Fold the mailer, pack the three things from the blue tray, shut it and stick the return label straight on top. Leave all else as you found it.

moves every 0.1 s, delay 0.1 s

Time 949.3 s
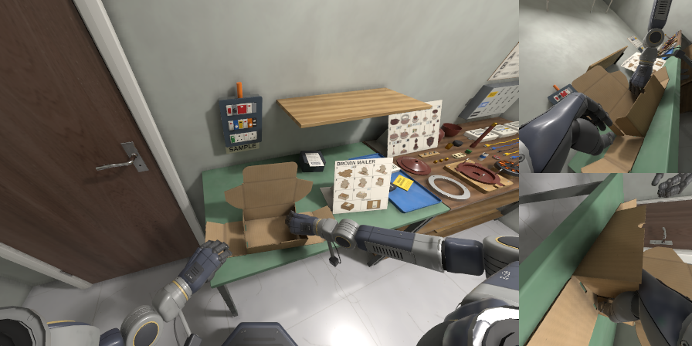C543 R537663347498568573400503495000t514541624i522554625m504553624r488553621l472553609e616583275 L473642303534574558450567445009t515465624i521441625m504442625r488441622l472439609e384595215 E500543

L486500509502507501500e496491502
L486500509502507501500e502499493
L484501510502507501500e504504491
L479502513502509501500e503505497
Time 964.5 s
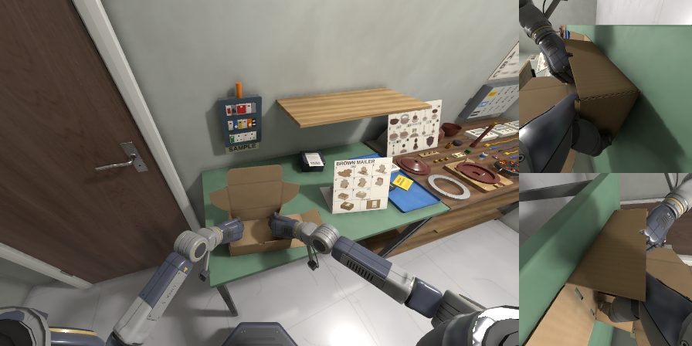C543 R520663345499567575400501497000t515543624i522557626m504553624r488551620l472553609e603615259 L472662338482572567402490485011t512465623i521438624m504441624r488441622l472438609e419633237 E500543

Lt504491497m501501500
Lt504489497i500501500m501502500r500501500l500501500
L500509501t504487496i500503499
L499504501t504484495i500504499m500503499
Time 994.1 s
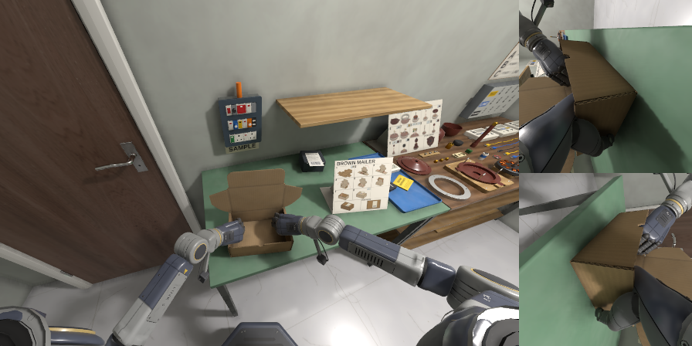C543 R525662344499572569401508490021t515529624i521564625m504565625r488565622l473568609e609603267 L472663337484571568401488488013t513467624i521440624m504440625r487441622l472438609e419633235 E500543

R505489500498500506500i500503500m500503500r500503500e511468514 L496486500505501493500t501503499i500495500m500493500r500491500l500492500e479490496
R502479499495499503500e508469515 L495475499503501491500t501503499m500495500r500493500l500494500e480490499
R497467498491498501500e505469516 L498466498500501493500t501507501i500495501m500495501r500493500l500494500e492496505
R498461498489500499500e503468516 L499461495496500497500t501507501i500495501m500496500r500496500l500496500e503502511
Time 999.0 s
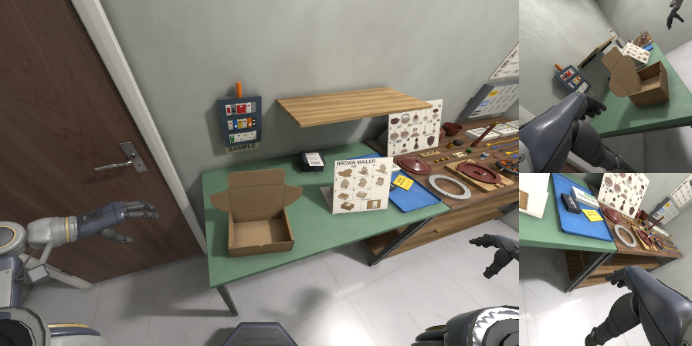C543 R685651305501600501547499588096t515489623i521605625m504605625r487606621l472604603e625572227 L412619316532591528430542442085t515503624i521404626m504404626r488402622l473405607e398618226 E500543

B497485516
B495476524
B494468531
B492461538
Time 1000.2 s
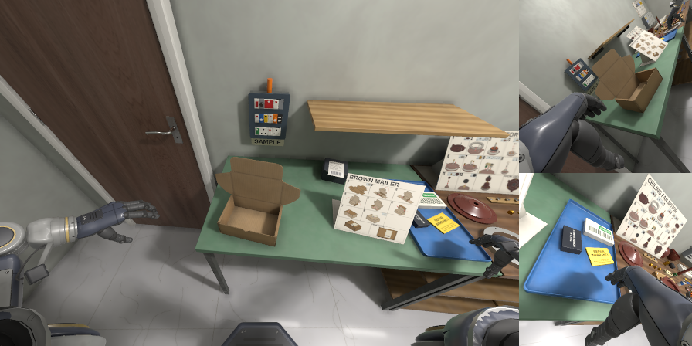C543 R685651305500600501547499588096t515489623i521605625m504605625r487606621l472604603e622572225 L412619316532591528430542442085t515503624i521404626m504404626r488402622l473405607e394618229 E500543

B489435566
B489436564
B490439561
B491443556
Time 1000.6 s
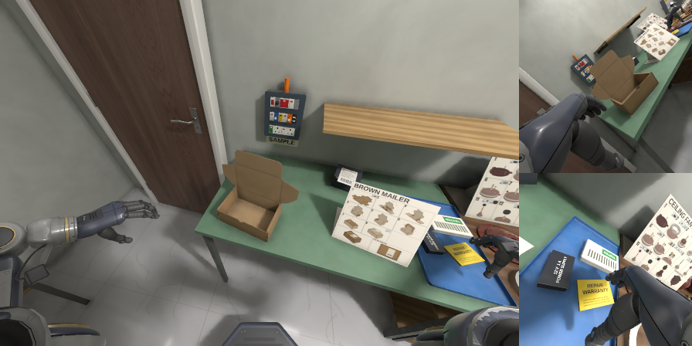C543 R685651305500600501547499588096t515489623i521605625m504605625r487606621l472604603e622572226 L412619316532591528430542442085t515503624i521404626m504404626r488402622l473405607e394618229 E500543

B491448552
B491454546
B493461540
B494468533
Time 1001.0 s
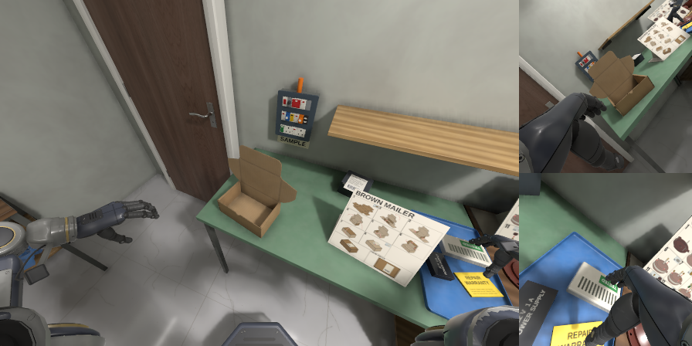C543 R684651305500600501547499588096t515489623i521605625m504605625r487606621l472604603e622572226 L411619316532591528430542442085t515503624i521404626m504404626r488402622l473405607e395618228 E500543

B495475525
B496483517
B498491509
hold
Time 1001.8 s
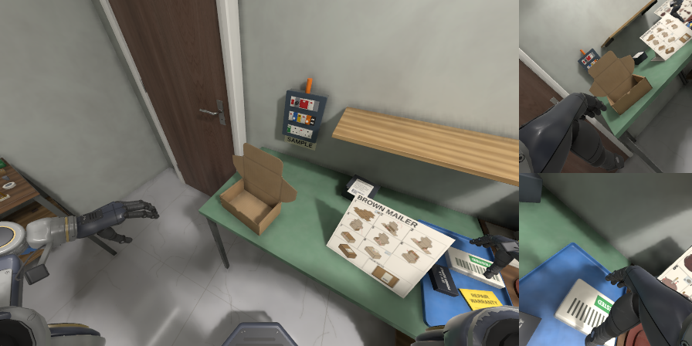C543 R685651305501600501547499588096t515489623i521605625m504605625r487606621l472604603e626572227 L412619316532591528430542442085t515503624i521404626m504404626r488402622l473405607e398618225 E500543

hold
hold
hold
hold
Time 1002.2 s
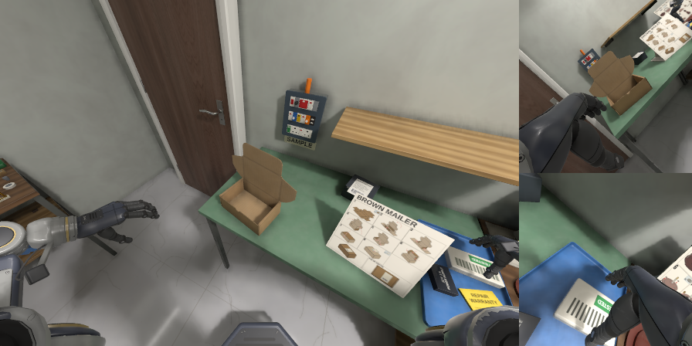C543 R685651305500600501547499588096t515489623i521605625m504605625r487606621l472604603e625572227 L412619316532591528430542442085t515503624i521404626m504404626r488402622l473405607e397618226 E500543

L500500499
L501500500502499498500
L502500502504499496500e505503495
L504499503506498494500e506503493
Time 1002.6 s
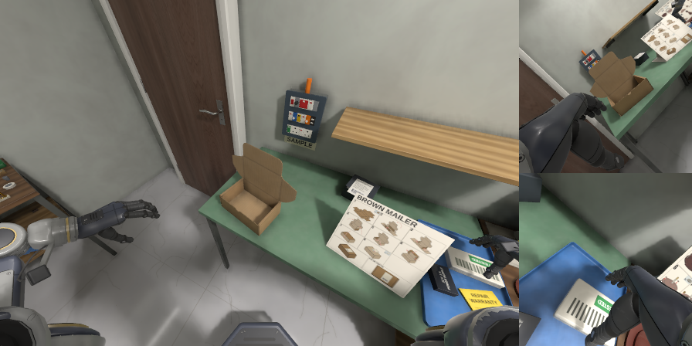C543 R685651305500600501547499588096t515489623i521605625m504605625r487606621l472604603e625572227 L412619316533590529431543442085t515503624i521404626m504404626r488402622l473405607e398619225 E500543

L505499504508497493500e509505491
L505498506510495491500e513507490
L505496509512493489500e516508489
L504495510513491488500e519509489
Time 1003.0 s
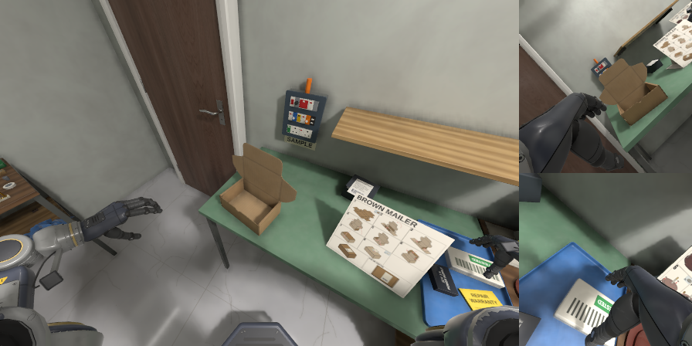C543 R685651305501600501547499588096t515489623i521605625m504605625r487606621l472604603e625572227 L415618319540582540439557445085t515503624i521404626m504404626r488402622l473405607e402621222 E500543

L501493512514489486500e522511489
L497491513516486484500e524512490
L492490514516483483500e527512490
L486489515516479483500e530512493
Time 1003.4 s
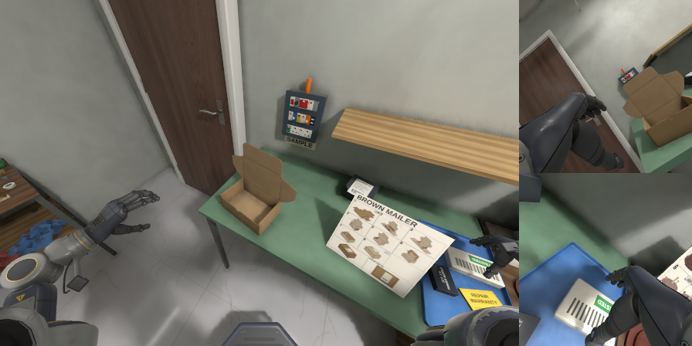C543 R685651305501600501547499588096t515489623i521605625m504605625r487606621l472604603e625572227 L415613326546558567467581452085t515503624i521404626m504404626r488402622l473405607e411625217 E500543

L480490515515476482500e533512496
L474492515513474480500e534512500
L468496514510472479500e534512504
L464502512507471477500e534511508
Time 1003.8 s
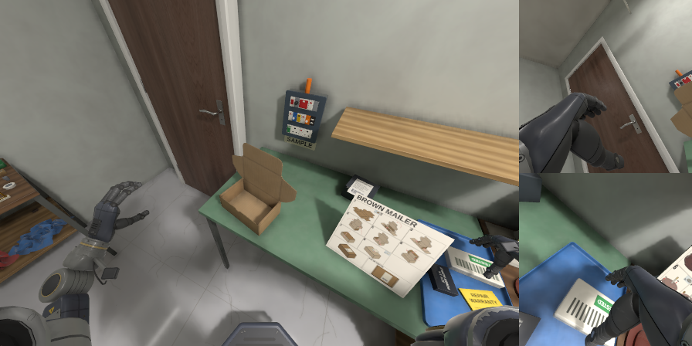C543 R685651305501600501547499588096t515489623i521605625m504605625r487606621l472604603e625572227 L405609335529530591508594466085t515503624i521404626m504404626r488402622l473405607e425631215 E500543

L463508511504472476500e534511513
L465515512501473475500e532510518
L469520513497476475500e529509522
L476524516494481474500e525507526
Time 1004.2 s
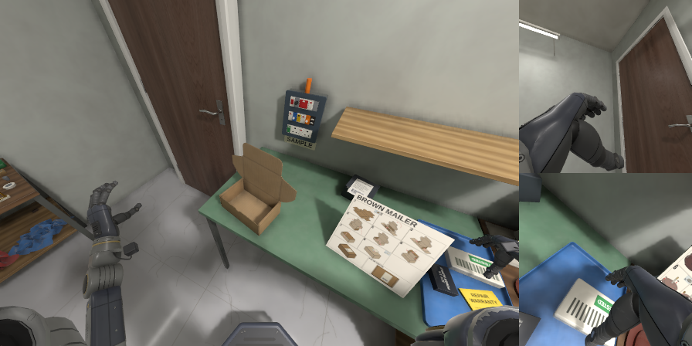C543 R685651305500600501547499588096t515489623i521605625m504605625r487606621l472604603e625572227 L389613341499521598553583483085t515503624i521404626m504404626r488402622l473405607e439635220 E500543

L486524521492486474500
L497522526490492475500
L506515530489499477500
L516507533489506479500e503501537
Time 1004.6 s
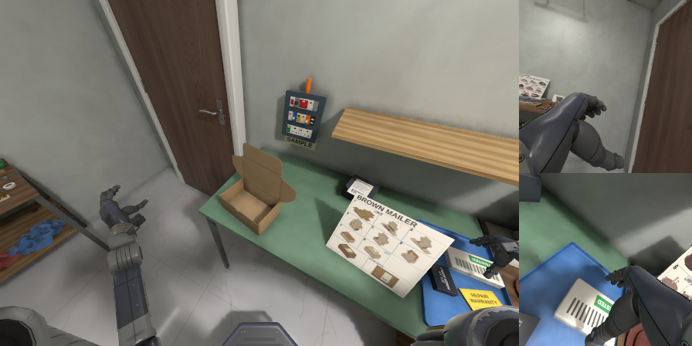C543 R684651305500600501547499588096t515489623i521605625m504605625r487606621l472604603e625572227 L384623351493536593582555485085t515503624i521404626m504404626r488402622l473405607e448638233 E500543

L524497535489513484500e496500537
L528487533490517489500e489498536
L535481530491522494500e485496534
L535479523491525502500e480494531
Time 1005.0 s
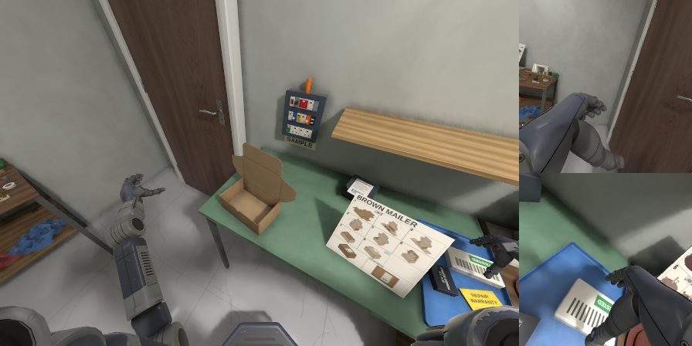C543 R684651305500600501547499588096t515489623i521605625m504605625r487606621l472604603e625572227 L397621366521549585586532460085t515503624i521404626m504404626r488402622l473405607e447638249 E500543

L532481517491527510500e475493526
L526487512492527516500e472492521
L519494507493526520500e471491516
L513499502494525523500e470491511
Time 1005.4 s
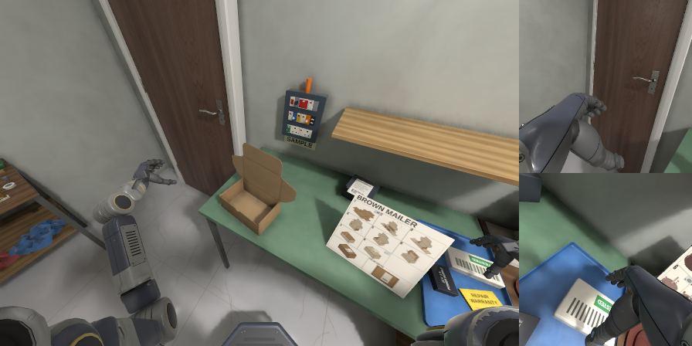C543 R684651304500600501547499588096t515489623i521605625m504605625r487606621l472604603e625572227 L412615372541565564557537427085t515503624i521404626m504404626r488402622l473405607e437635261 E500543

L508502497495524523500e470490508
L503505492495523522500e470490504
L500508489496522521500e471490501
L497510487496521520500e472490499
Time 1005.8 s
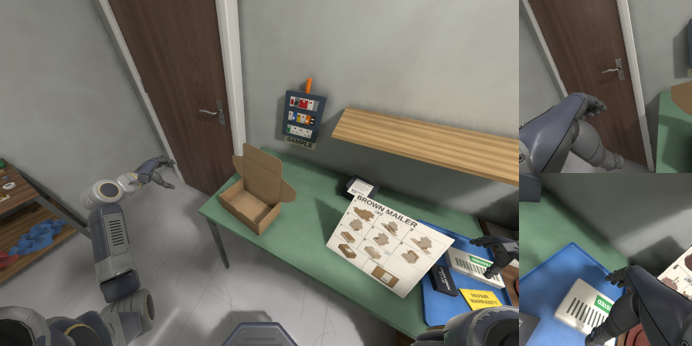C543 R684651304500600501547499588096t515489623i521605625m504605625r487606621l472604603e625572227 L415617370535582545513543411085t515503624i521404626m504404626r488402622l473405607e424631264 E500543

L494510485496520518500e474489498
L492511483496518516500e476489496
L491511483496516513500e478490495
L491510484496514511500e481491495
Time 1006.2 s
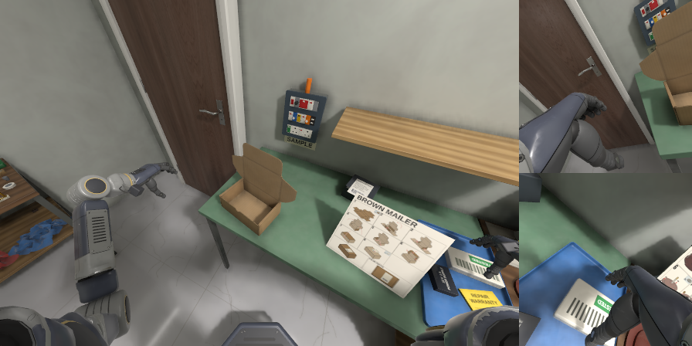C543 R685651304500600501547499588096t515489623i521605625m504605625r487606621l472604603e625572227 L412622363522592531476536410085t515503624i521404626m504404626r488402622l473405607e413626263 E500543

L491509485496512510500e484492495
L492508486497510508500e487493495
L493506488498508505500e490494495
L494504491498506503500e492495497
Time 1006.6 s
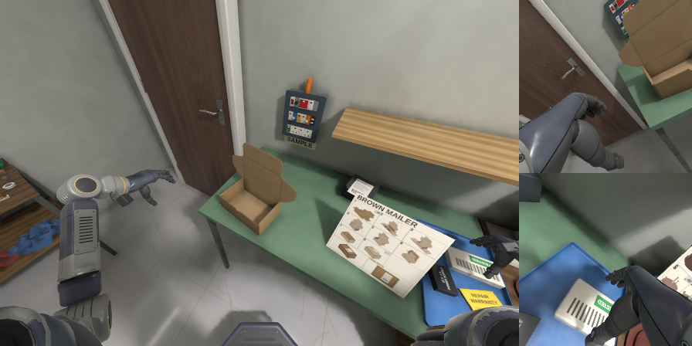C543 R685651304500600501547499588096t515489623i521605625m504605625r487606621l472604603e625572227 L408626356514596523456527414085t515503624i521404626m504404626r488402622l473405607e406623260 E500543

L496503494499504502500e495497499
hold
hold
L499499499
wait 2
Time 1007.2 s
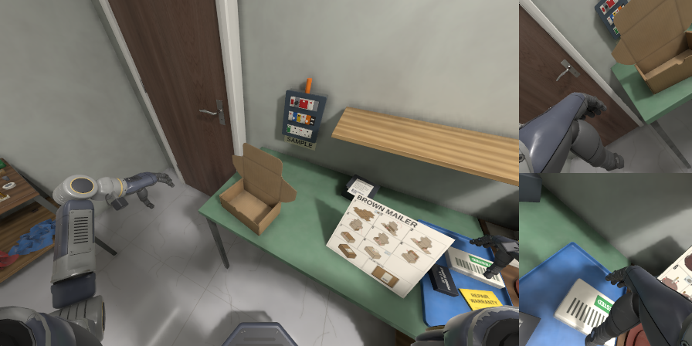C543 R685651304500600501547499588096t515489623i521605625m504605625r487606621l472604603e625572227 L407628355513597521451525416085t515503624i521404626m504404626r488402622l473405607e403622259 E500543

L499499499
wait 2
R499500499
R498504496
R498510494499500500500
R499517495
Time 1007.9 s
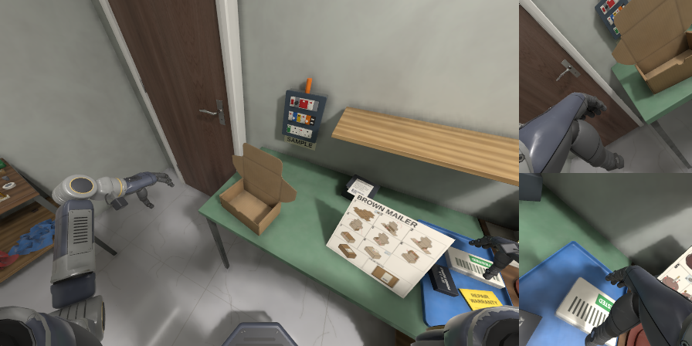C543 R684653304500600500547499588096t515489623i521605625m504605625r487606621l472604603e625572227 L407627355513597521451525416085t515503624i521404626m504404626r488402622l473405607e403622259 E500543

R499523497
R499520499
R499513500
R499505499
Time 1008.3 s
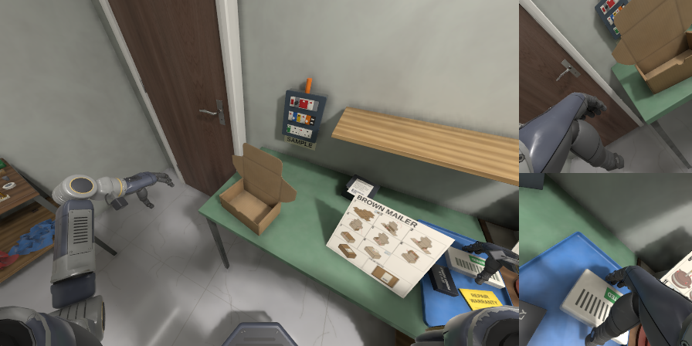C543 R684661303500600500547500588096t515489623i521605625m504605625r487606621l472604603e624578228 L407627355513597521451525416085t515503624i521404626m504404626r488402622l473405607e403622259 E500543

hold
hold
R500499499t500507501i500495501m500495500r500495500l500498501
Rt500515501i500487501m500487500r500487500l501492504
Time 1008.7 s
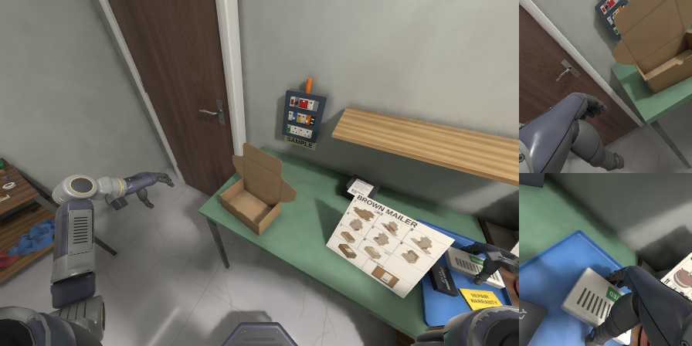C543 R684662303500600500547500588096t515489623i521604625m504605625r487606621l472604603e624580228 L407627355513597521451525416085t515503624i521404626m504404626r488402622l473405607e403622259 E500543

Ri500487500
Rt500503500i500501500m499500500r500494500
Rt500511502i499498501m500501500
Rt500523502i499492502m500498501r500497501
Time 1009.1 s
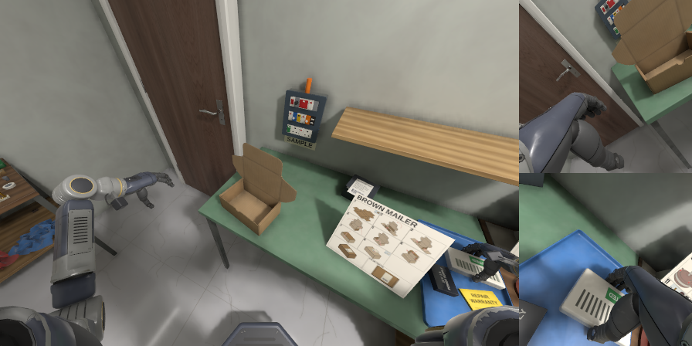C543 R684662303500600500547500588085t515497624i521597626m504597625r487596621l473596606e624580228 L407627355513597521451525416085t515503624i521404626m504404626r488402622l473405607e403622259 E500543

R499498499t501531500i499485501m500493500r500495501
R499494499t501528500i500485502
R500489499t501528499i500484501m500492500l500499501
R500479499t500528499e503484497
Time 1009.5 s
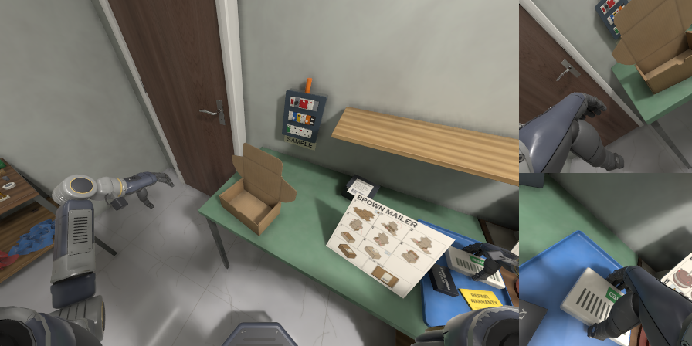C543 R684661303500600500547500588081t516501625i521597626m504597625r487596622l473596607e624579228 L407627355513597521451525416085t515503624i521404626m504404626r488402622l473405607e403622259 E500543

R499473499e504479497
R499480499
hold
hold
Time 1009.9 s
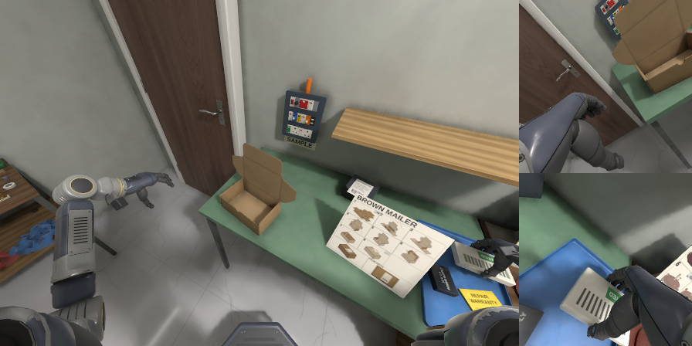C543 R684653303501600500547500588081t516501625i521596626m504597625r487596622l473593608e625573226 L407628355513597521451525416085t515503624i521404626m504404626r488402622l473405607e404622259 E500543

hold
hold
hold
R499497499
hold
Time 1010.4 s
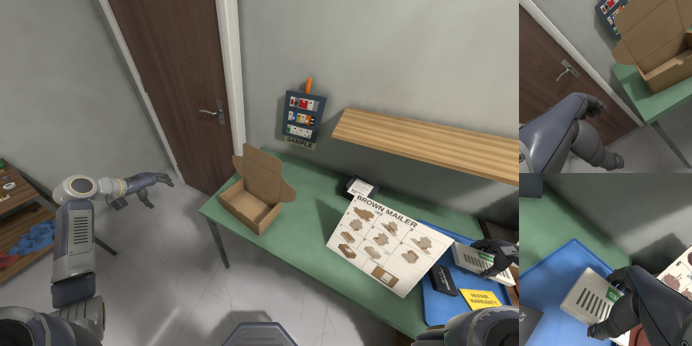C543 R684654303500600500547500588081t516501625i521596626m504597625r487596622l473593608e625573226 L407628355513597521451525416085t515503624i521404626m504404626r488402622l473405607e403622259 E500543

hold
hold
Rt498528499r501495500e499505498
Re498513497
Re496518495
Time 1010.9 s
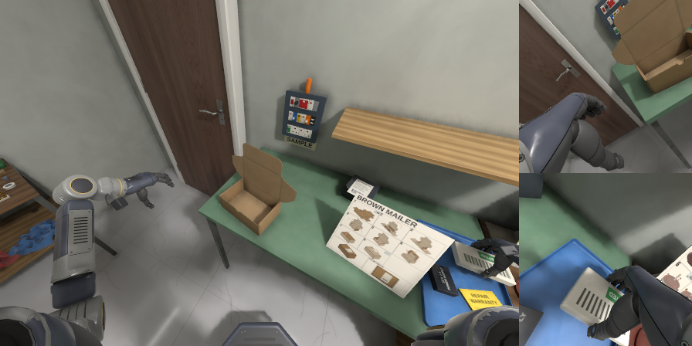C543 R684653303501600500547500588081t516501625i521596626m504597625r487596622l473593608e625573226 L407627355513597521451525416085t515503624i521404626m504404626r488402622l473405607e403622259 E500543

Re495520496
Re494522497
Re494521499
Re493523500
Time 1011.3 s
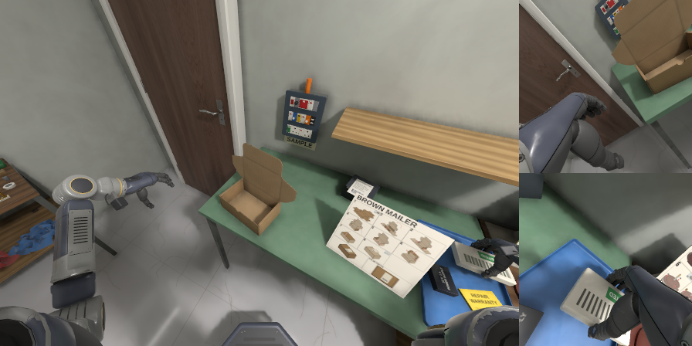C543 R684653303500600500547500588081t515501625i521596626m504597625r487596621l473593608e623582224 L407627355513597521451525416085t515503624i521404626m504404626r488402622l473405607e403622259 E500543

Re493522502
Re493521503
Re493520505
Rt501527499r500494501e492521507
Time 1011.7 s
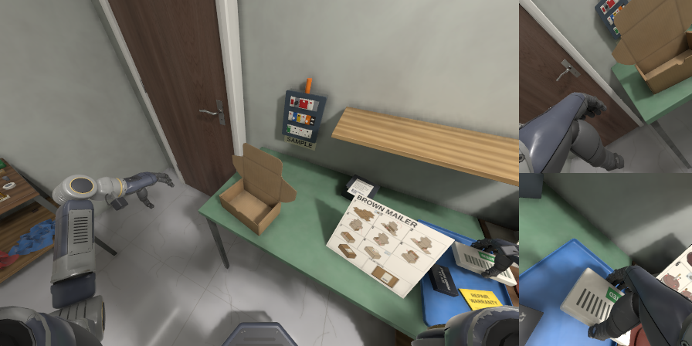C543 R684653303500600500547500588081t515501625i521596626m504597625r487596621l473593608e619591224 L407627355513597521451525416085t515503624i521404626m504404626r488402622l473405607e403622259 E500543

Re491520509
Re491519510
Re491518511
Re491517512
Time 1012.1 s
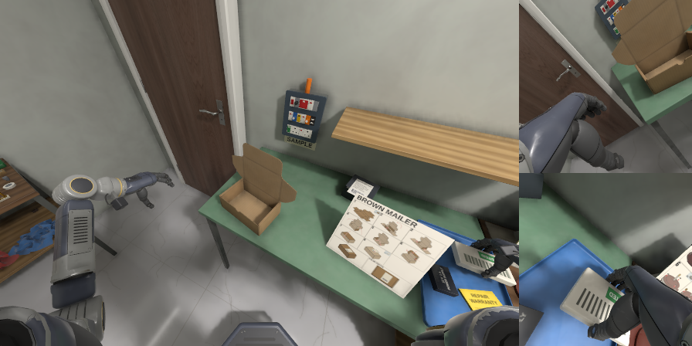C543 R684653303500600500547500588081t515501625i521596626m504596625r487596622l473593608e616601228 L407627355513597521451525416085t515503624i521404626m504404626r488402622l473405607e403622259 E500543

R499498499e491516514
Re491515515
Re492513516
Re492512516
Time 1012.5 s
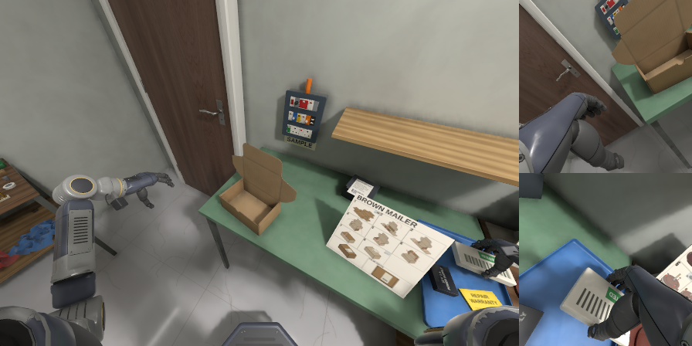C543 R684653303500600500547500588081t515501625i521596626m504596625r487596622l473593608e612608234 L407628355513597521451525416085t515503624i521404626m504404626r488402622l473405607e403622259 E500543

Re492511517
Re492509518
Re493508519
R497494496e493508514
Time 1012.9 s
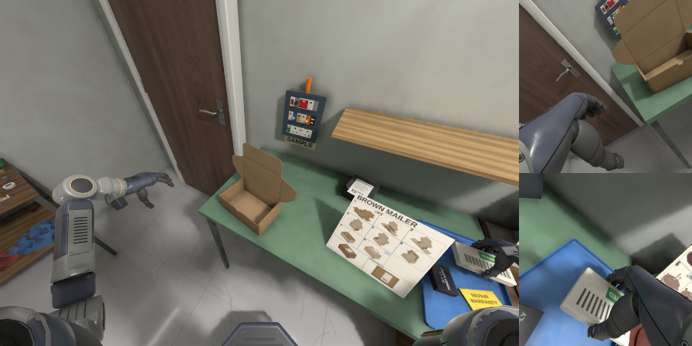C543 R684653303500600500547500588081t515501625i521596626m504596625r487596622l473593608e608613241 L407627354513597521451525416085t515503624i521404626m504404626r488402622l473405607e403622259 E500543

R491479485500499500500e493508500
R485465475501498500500
R479461469501498500500 L499499498500500500500
R473461471501497500500
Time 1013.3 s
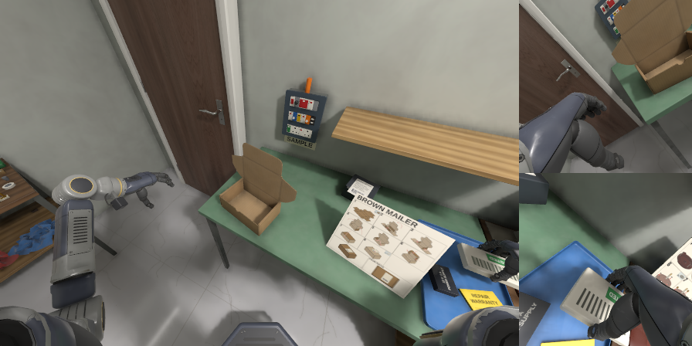C543 R681645297500600500546499589081t515501625i521596626m504596625r487596622l473593608e604616241 L407627354513597521451525416085t515503624i521404626m504404626r488402622l473405607e403622259 E500543

R471458480501497500500
R470455489501497500500
R470454493500496500500 L499500500
R468454495500496500500
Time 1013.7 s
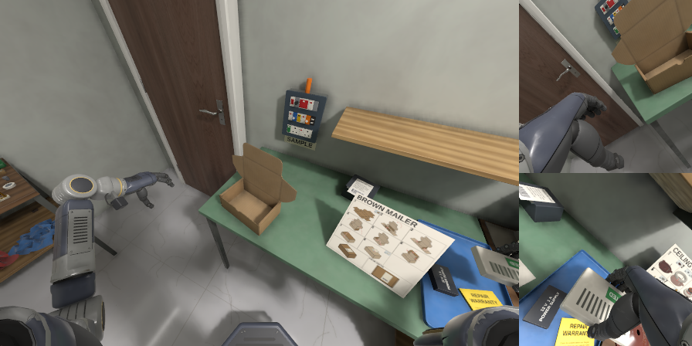C543 R669628288502600502542497591081t515501625i521596626m504596625r487596622l473593608e602619237 L407627355513597521451524416085t515503624i521404626m504404626r488402622l473405607e403622260 E500543

R466455499501497501500
R463460505501497501500
R459468514501495500500t499527499r501495500e505495504
R456475522501494500500
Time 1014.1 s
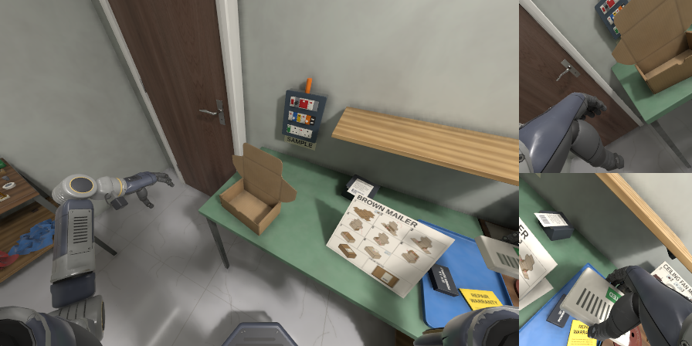C543 R657611288502600503539497592081t515501625i521596626m504596625r487596622l473593608e604617238 L407627355513597521451524416085t515503624i521404626m504404626r488402622l473405607e403621260 E500543

R455483527501494500500
R454489529501494501500e498501512
R453493528501496501500e501499503
R453494526501498500500e504497498
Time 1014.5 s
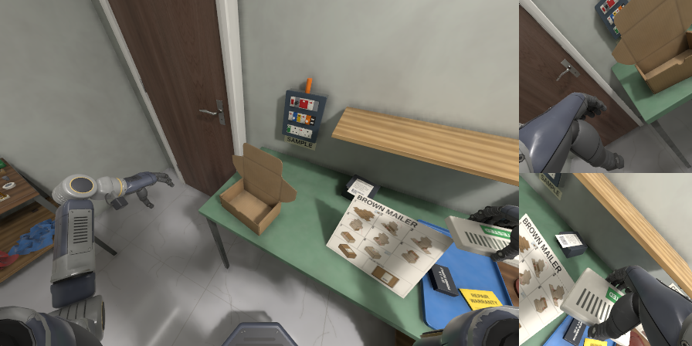C543 R636602300502600505530495595081t515501625i521596626m504596625r487596621l473593608e604617242 L407627355513597521451524416085t515503624i521404626m504404626r488402622l473405607e404622259 E500543

R452496525e506494499
R452498524e506493503
R452499524e510489504
R452500524e514484507
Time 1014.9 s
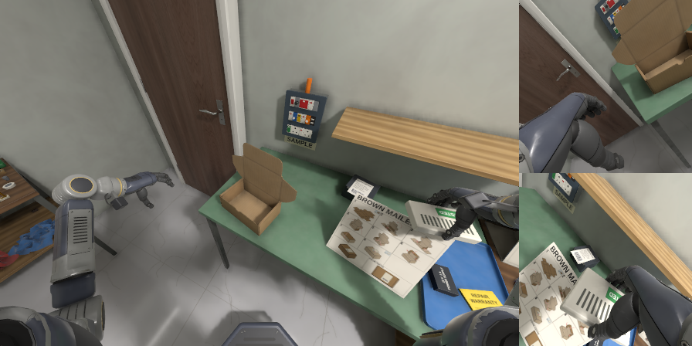C543 R615601311502600505528494596081t515501625i521596626m504596625r487596621l473593608e606615242 L407627355513597521451524416085t515503624i521404626m504404626r488402622l473405607e404621259 E500543

R451500523e515480513
R451500522e512481522
R451500520e510479527
R449502517500501501500e510478530
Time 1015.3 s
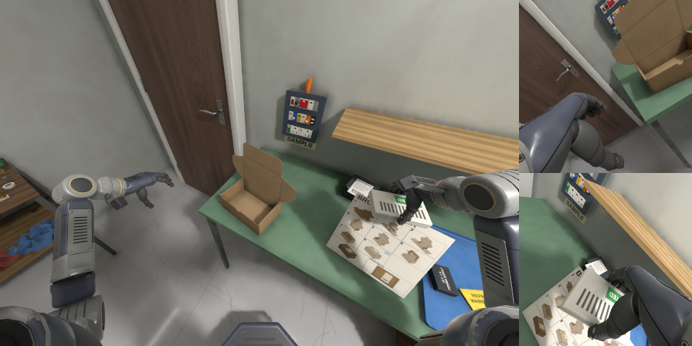C543 R594601322502600505528494596081t515501625i521596626m504596625r487596621l473593608e612607247 L407627354513597521451524416085t515503624i521404626m504404626r488402622l473405607e404621259 E500543

R448505511500504501500e509472533
R447508504500506501500e507465537
R447509498500508501500e502461543
R448511495499509501500e494460550
